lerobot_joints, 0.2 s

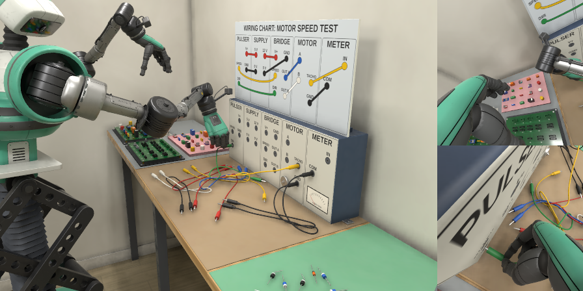R joints 69 19 -53 58 32 -100 138, 655 -209 68, 33 25 -91, -25 -91 -34, 0, tips 16 41 122, 17 55 123, 6 44 72, -10 40 64, -21 39 58. L joints 91 9 -55 97 47 -115 65, 489 -39 353, 0 0 -100, -100 0 0, 96, tips 15 12 123, 21 -106 124, 4 -106 125, -13 -107 122, -28 -104 102. Torso joints 253. Base. Camera -320 -1164 510, 67 67 -31, 70 -71 -1
{"right_j1.pos": 69.1, "right_j2.pos": 18.9, "right_j3.pos": -53.1, "right_j4.pos": 58.0, "right_j5.pos": 32.4, "right_j6.pos": -100.0, "right_j7.pos": 137.8, "right_grip.pos": 0, "right_thumb_x.pos": 16.0, "right_thumb_y.pos": 40.5, "right_thumb_z.pos": 122.1, "right_index_x.pos": 16.8, "right_index_y.pos": 54.9, "right_index_z.pos": 122.8, "right_middle_x.pos": 6.4, "right_middle_y.pos": 43.7, "right_middle_z.pos": 72.1, "right_ring_x.pos": -9.8, "right_ring_y.pos": 40.2, "right_ring_z.pos": 64.3, "right_little_x.pos": -21.5, "right_little_y.pos": 39.1, "right_little_z.pos": 57.9, "left_j1.pos": 91.3, "left_j2.pos": 9.2, "left_j3.pos": -54.8, "left_j4.pos": 97.3, "left_j5.pos": 47.2, "left_j6.pos": -114.7, "left_j7.pos": 64.8, "left_grip.pos": 100, "left_thumb_x.pos": 15.1, "left_thumb_y.pos": 12.0, "left_thumb_z.pos": 123.1, "left_index_x.pos": 21.1, "left_index_y.pos": -105.7, "left_index_z.pos": 124.2, "left_middle_x.pos": 4.0, "left_middle_y.pos": -106.2, "left_middle_z.pos": 125.3, "left_ring_x.pos": -12.5, "left_ring_y.pos": -106.9, "left_ring_z.pos": 121.6, "left_little_x.pos": -28.1, "left_little_y.pos": -104.4, "left_little_z.pos": 102.2, "t1.pos": 253.0, "forward.pos": 0.0, "left.pos": 0.0, "turn_left.pos": 0.0}

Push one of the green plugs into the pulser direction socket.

{"right_j1.pos": 69.0, "right_j2.pos": 18.1, "right_j3.pos": -53.3, "right_j4.pos": 56.6, "right_j5.pos": 32.1, "right_j6.pos": -99.0, "right_j7.pos": 137.8, "right_grip.pos": 0, "right_thumb_x.pos": 16.0, "right_thumb_y.pos": 48.5, "right_thumb_z.pos": 119.1, "right_index_x.pos": 17.8, "right_index_y.pos": 46.9, "right_index_z.pos": 119.8, "right_middle_x.pos": 6.4, "right_middle_y.pos": 43.7, "right_middle_z.pos": 69.1, "right_ring_x.pos": -9.9, "right_ring_y.pos": 40.2, "right_ring_z.pos": 61.3, "right_little_x.pos": -20.5, "right_little_y.pos": 40.1, "right_little_z.pos": 54.9, "left_j1.pos": 91.3, "left_j2.pos": 9.2, "left_j3.pos": -54.8, "left_j4.pos": 97.1, "left_j5.pos": 47.2, "left_j6.pos": -114.5, "left_j7.pos": 64.7, "left_grip.pos": 100, "left_thumb_x.pos": 15.1, "left_thumb_y.pos": 12.0, "left_thumb_z.pos": 123.1, "left_index_x.pos": 21.1, "left_index_y.pos": -105.7, "left_index_z.pos": 124.2, "left_middle_x.pos": 4.0, "left_middle_y.pos": -106.2, "left_middle_z.pos": 125.3, "left_ring_x.pos": -12.5, "left_ring_y.pos": -106.9, "left_ring_z.pos": 121.6, "left_little_x.pos": -28.1, "left_little_y.pos": -104.4, "left_little_z.pos": 102.2, "t1.pos": 252.9, "forward.pos": 0.0, "left.pos": 0.0, "turn_left.pos": 0.0}
